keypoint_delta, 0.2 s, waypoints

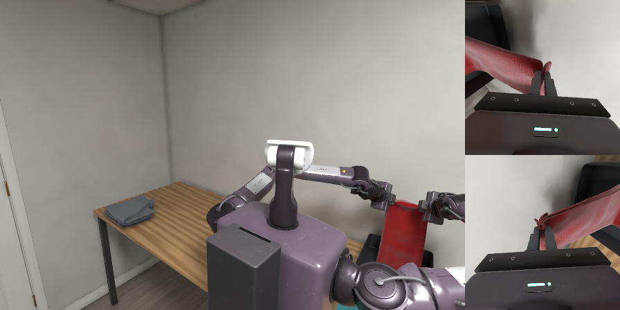R 759 441 878, 31 44 84, -29 89 -36, 10. L 673 440 949, 77 44 47, 29 -89 35, 7. Base. Camera 779, 0 24 97, 100 0 0

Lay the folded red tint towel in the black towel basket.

R508516510499501498502493502 L508515511498502498501494502 B500500500
